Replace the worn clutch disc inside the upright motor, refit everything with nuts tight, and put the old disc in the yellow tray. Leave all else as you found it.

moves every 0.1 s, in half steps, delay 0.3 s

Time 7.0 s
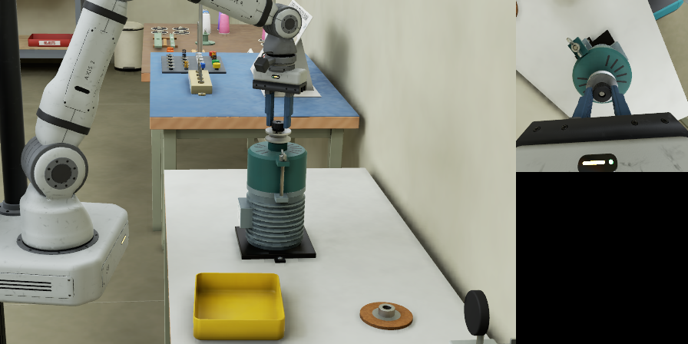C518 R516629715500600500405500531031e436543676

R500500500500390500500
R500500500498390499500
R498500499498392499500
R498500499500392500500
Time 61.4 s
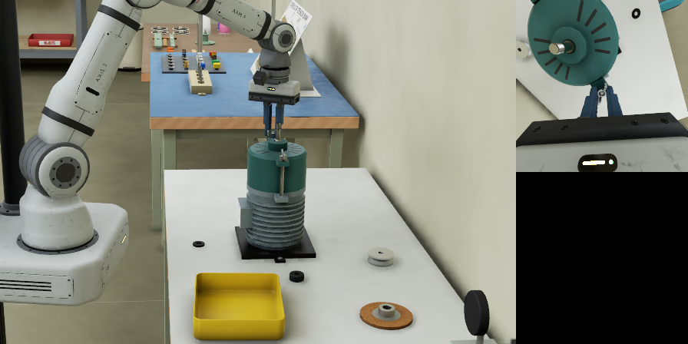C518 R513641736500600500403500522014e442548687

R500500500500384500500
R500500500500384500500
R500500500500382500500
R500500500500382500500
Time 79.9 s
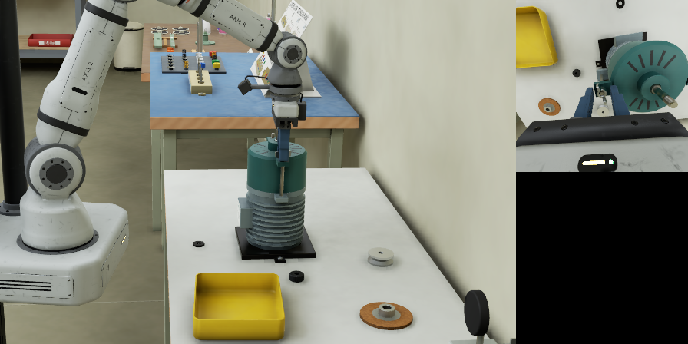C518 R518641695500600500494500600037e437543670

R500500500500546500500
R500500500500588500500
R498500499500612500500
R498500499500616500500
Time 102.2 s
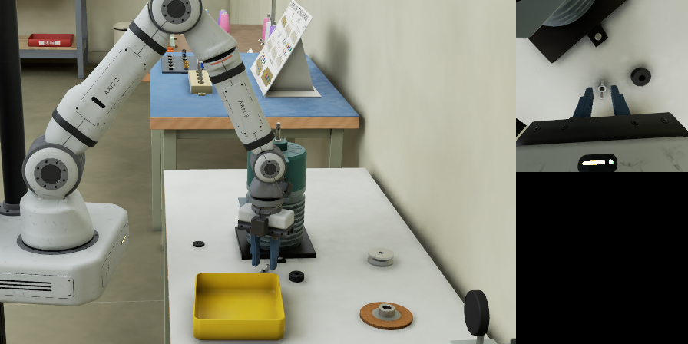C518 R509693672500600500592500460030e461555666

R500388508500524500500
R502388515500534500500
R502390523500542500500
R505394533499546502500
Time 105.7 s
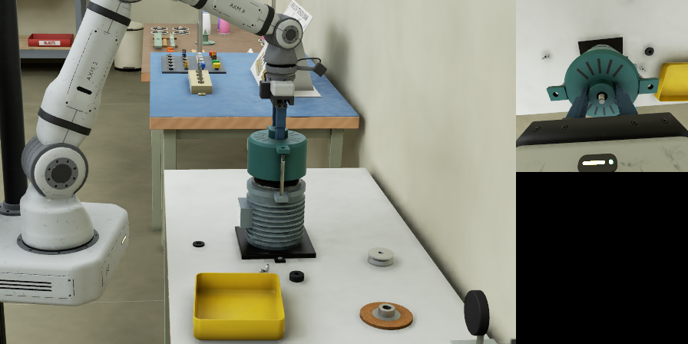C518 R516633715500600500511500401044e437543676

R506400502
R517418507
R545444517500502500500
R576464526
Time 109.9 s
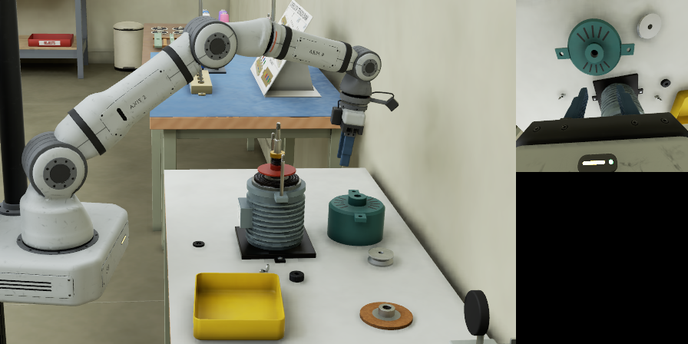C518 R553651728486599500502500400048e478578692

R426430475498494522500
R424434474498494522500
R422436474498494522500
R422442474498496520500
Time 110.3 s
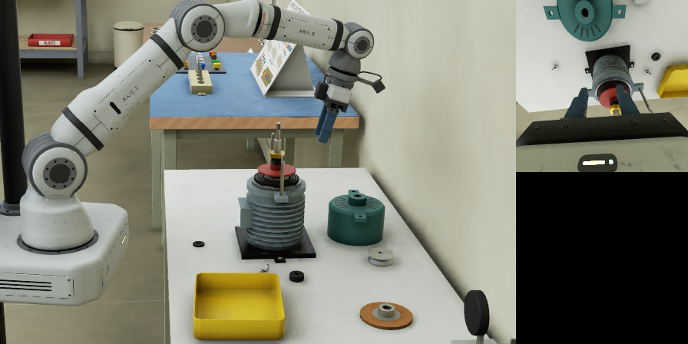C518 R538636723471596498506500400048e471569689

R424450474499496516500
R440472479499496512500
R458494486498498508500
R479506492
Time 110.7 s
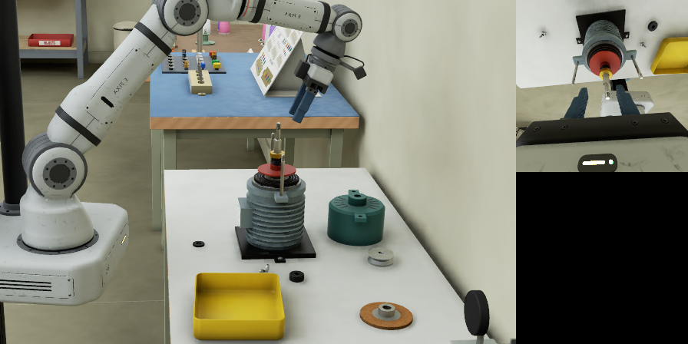C518 R522623718458591496510500400048e463560685

R492502498499500502500
hold
hold
R500522500
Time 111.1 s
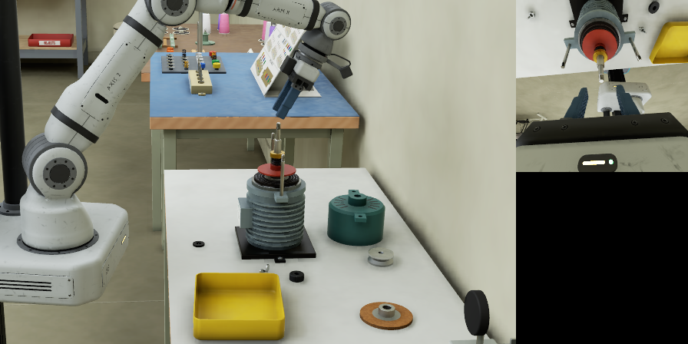C518 R515622715454589495511500401048e457555682

R498546499
R498574499
R500588500
R500582500
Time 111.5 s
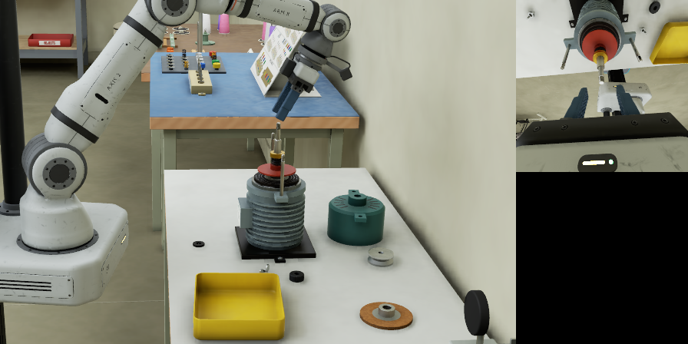C518 R515624715454588495511500401048e458556683

R500562500
R500538500500502500500
R500522500500504500474
R500510500500502500500
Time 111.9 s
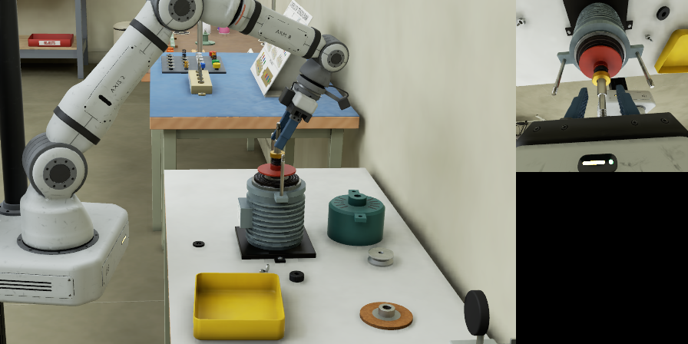C518 R515641715453588495511500401048e461558684

R500502500500498500500
R500500500500496500500
hold
hold
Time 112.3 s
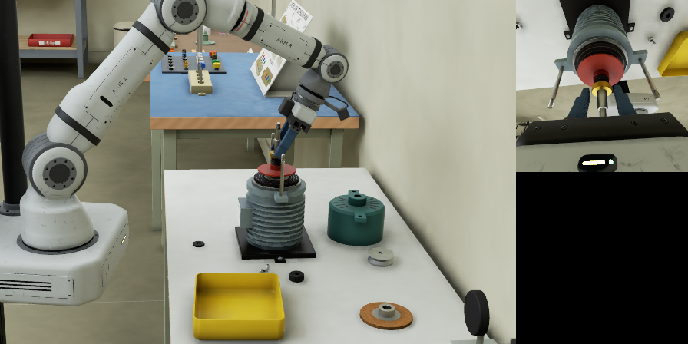C518 R515645715453588495510500401034e462560684

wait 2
R500476500
R500450500
R498420499
R498404499
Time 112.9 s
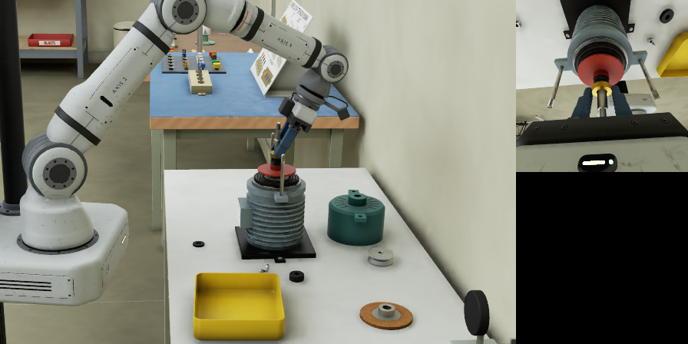C518 R515645715453588494512500401033e462559684

R499406498500502500500
R494424492500504500500
R480454469499510502500
R465480446500518500500
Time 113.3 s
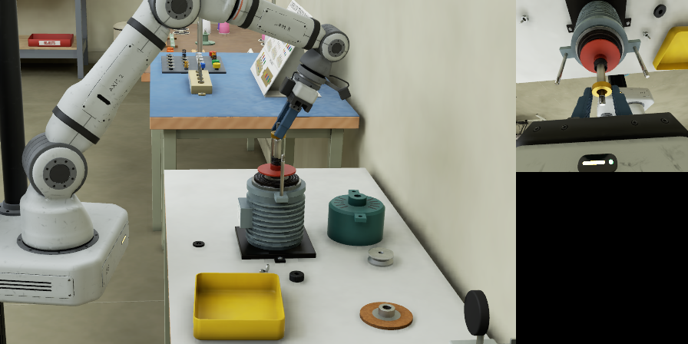C518 R515631715453588495512500401033e459557683

R452508426500526500500
R446528418500534500500
R444544418500538500500
R448554421500540500500
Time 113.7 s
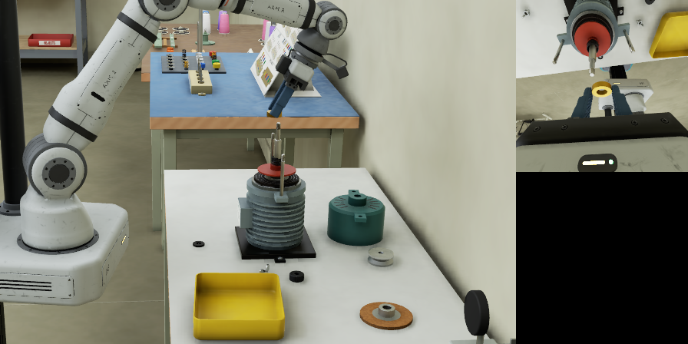C518 R511620709453588498504500400033e453551678

R452564428500540500500
R458574434499542502500
R463582442499540502500
R469588449498538499500
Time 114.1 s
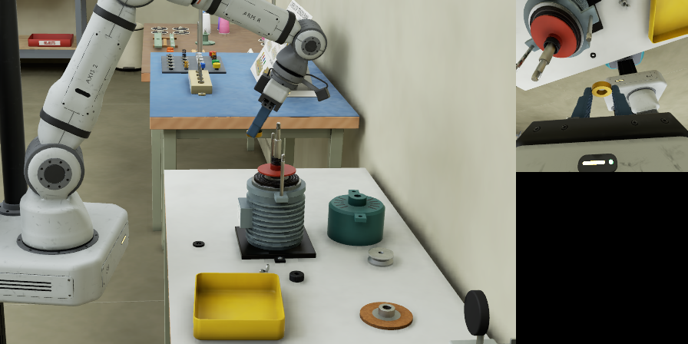C518 R500629693454588511478501402033e442544668

R476596462498536499500
R483602472498532499500
R492608485500522500500
R497608495501512498500
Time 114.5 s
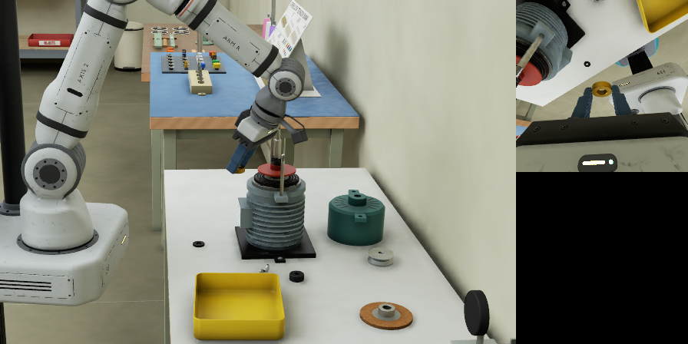C518 R491648679460588525448500415033e440543661

R500610500
R500608500498502499500
R501608498
R500604500
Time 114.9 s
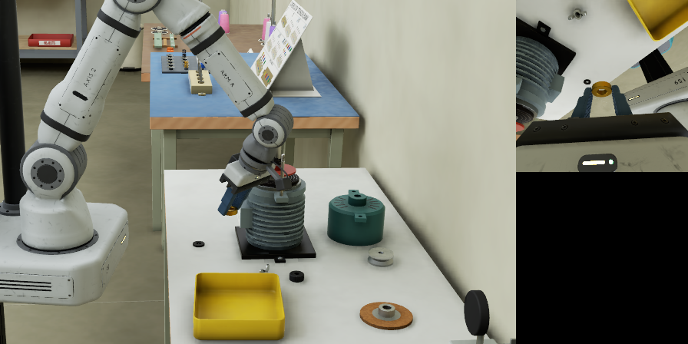C518 R489668677463588530437500422033e449547659

R500586500
R500562500
R500534500
R500514500501500498515
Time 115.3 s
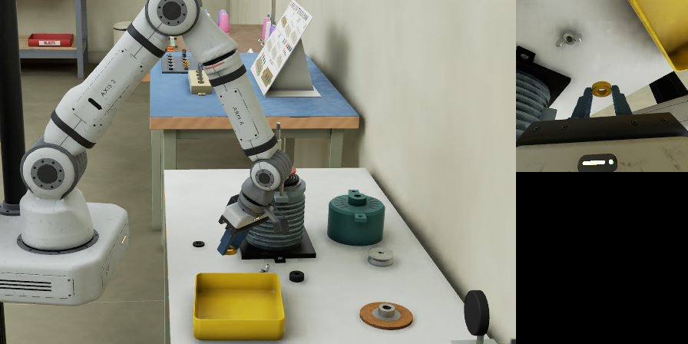C518 R489690677463588530436499423033e465558659

R500502500
R500500500500500500500
hold
hold
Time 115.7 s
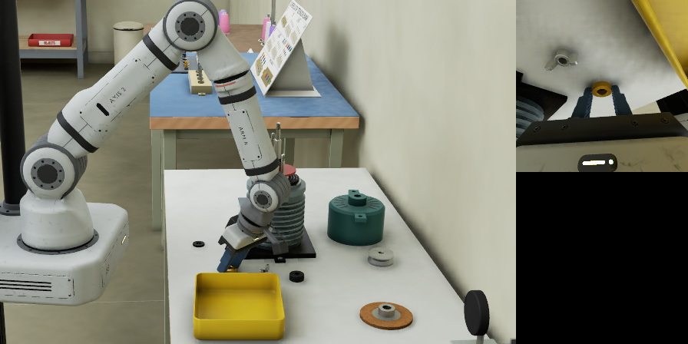C518 R489699677464588530436500423033e471563659

hold
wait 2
R498476499500500500494
R498448499
R500418500
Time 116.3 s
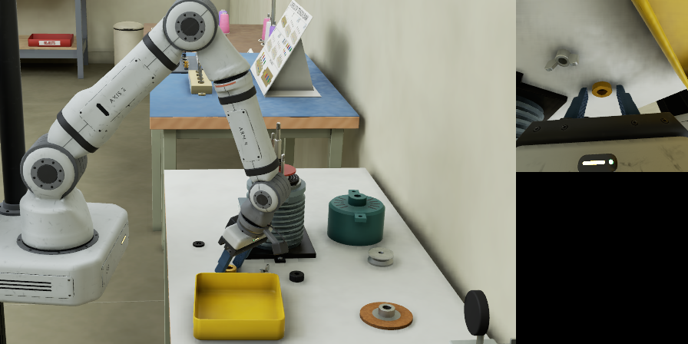C518 R489699677464588530436500423048e471563659

R500400500
R500390500
R500386500
R499386502500496500500
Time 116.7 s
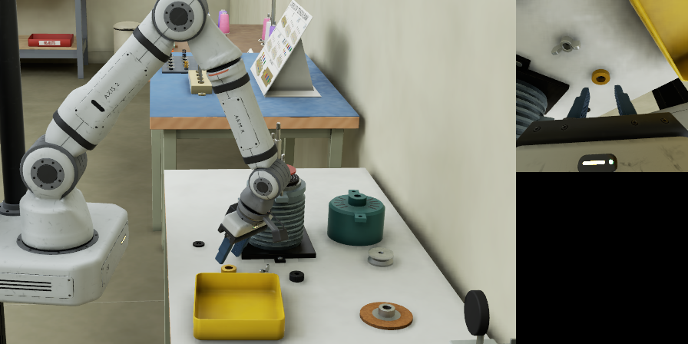C518 R489690676464588530436500423042e464557659

R501388502500490500500
R507390510501482502500
R515392521501472502500
R523396536499466502500
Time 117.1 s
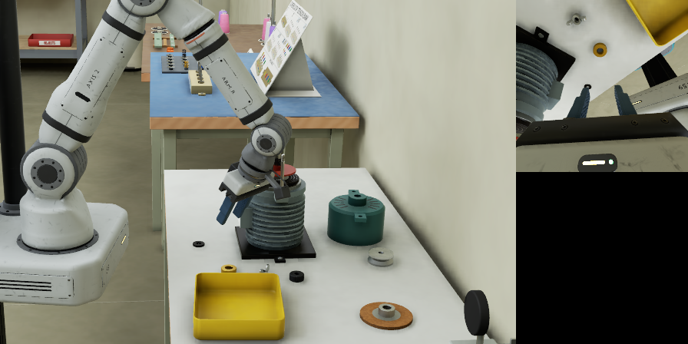C518 R489667677464589529437500422042e447546659

R528402547500460500500
R536412556500458500500
R544422565502456501500
R550432574501456502500
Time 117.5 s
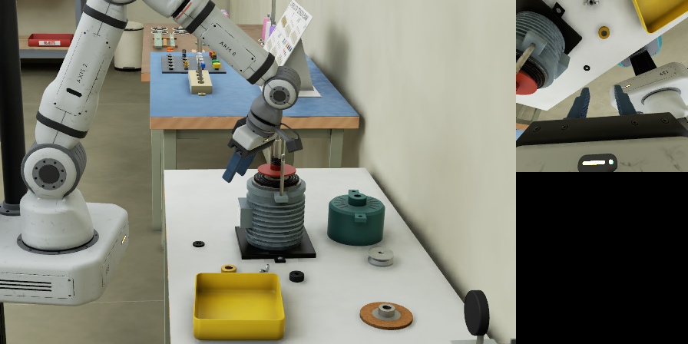C518 R492644680459588523451500413042e438542662

R552440581499458502500
R554452586500460500500
R556466587502464501500
R552488579502470501500
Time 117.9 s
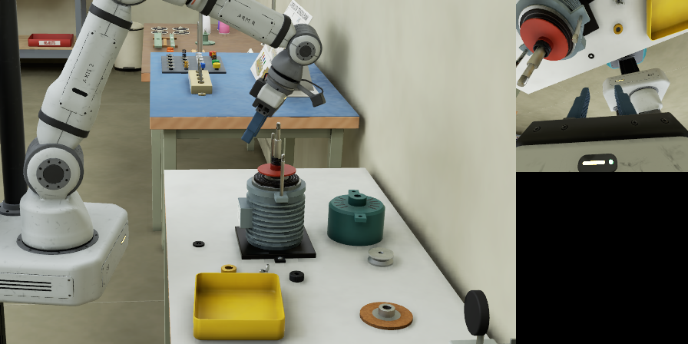C518 R500627693454588509480500402042e442544668

R542512564500478500500
R524542538500486500500
R510568515
R503592503
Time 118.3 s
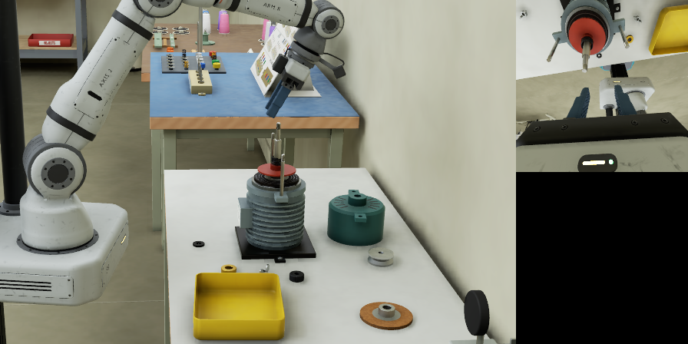C518 R511620710453588497505500400042e453552679

R500602500
R500592500
R500570500
R500544500500502500500
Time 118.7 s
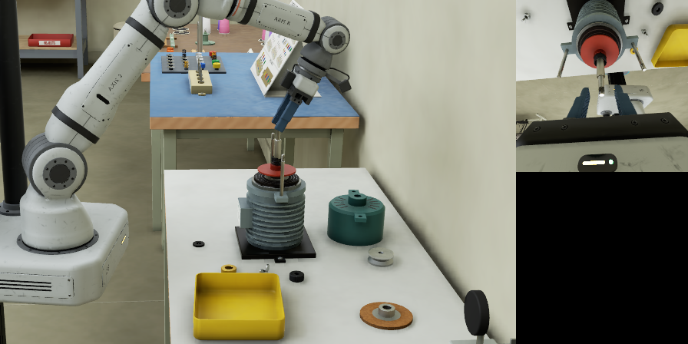C518 R515632715453588494511500401042e459557683

R500526500500504500474
R500512500500502500500
R500504500501498498500
R500500500501496498500
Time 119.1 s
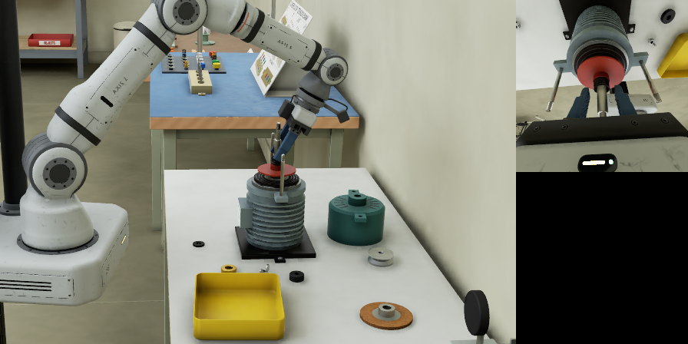C518 R515647715453588495511500401042e463560685

hold
hold
hold
hold
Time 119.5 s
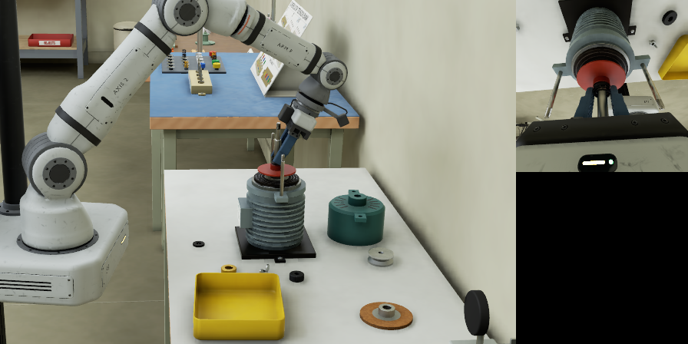C518 R515649715454588495511500401027e463561685

R500476500
R500450500
R498420499
R498404499
R500398500
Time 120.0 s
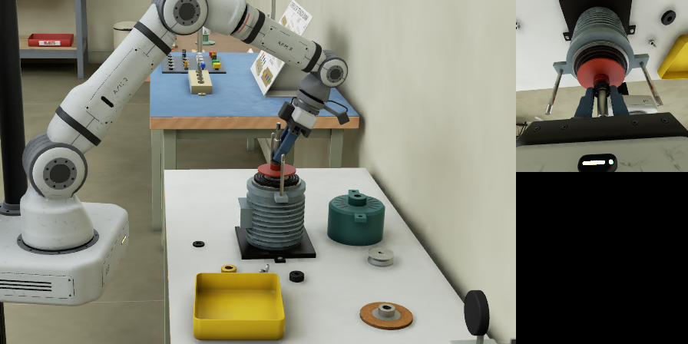C518 R515646715454588495512500401027e463560685

R498404501499498502500
R481428507499492502500
R461456514500484500500
R433490523500472500500
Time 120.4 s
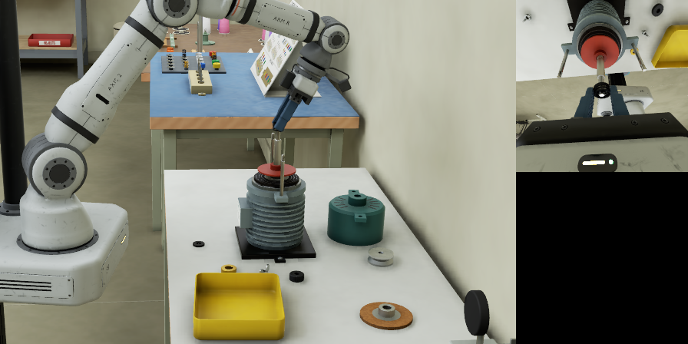C518 R515627715454589495512500401027e458556683

R415516530500464500500
R410542533499456502500
R417560530500452500500
R426574527500448500500
